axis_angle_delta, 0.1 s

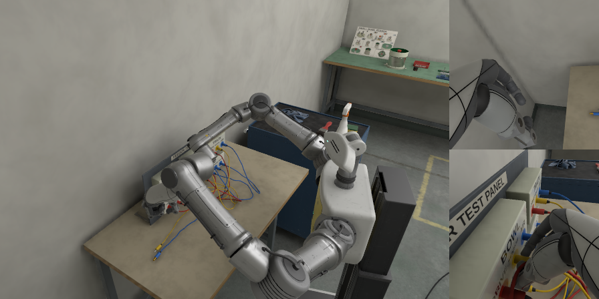R 692 -254 199, 55 -17 -82, -36 -93 -5, 0, tips 18 39 122, 19 61 123, 7 48 68, -11 46 61. L 601 350 462, 5 -17 -98, -96 -29 0, 10, tips 17 -32 122, 18 -70 124, 7 -47 80, -11 -43 71. Base. Camera 245 1027 1171, 20 -81 -54, -97 -24 1

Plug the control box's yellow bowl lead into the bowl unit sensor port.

right position: -0.1 -0.1 0.1; rotation: 0.53 0.45 -0.72 0.2; thumb: -0.1 -0.5 0.0; index: -0.1 0.6 0.0; middle: 0.0 -0.1 0.8; ring: 0.0 -0.3 0.8
left position: 0.1 -0.1 -0.1; rotation: 0.94 0.34 0.02 0.1; gripper: 1.0; thumb: 0.0 0.0 0.0; index: 0.0 0.0 0.0; middle: 0.0 0.0 0.0; ring: 0.0 0.0 0.1
base: 0.0 0.0 0.0
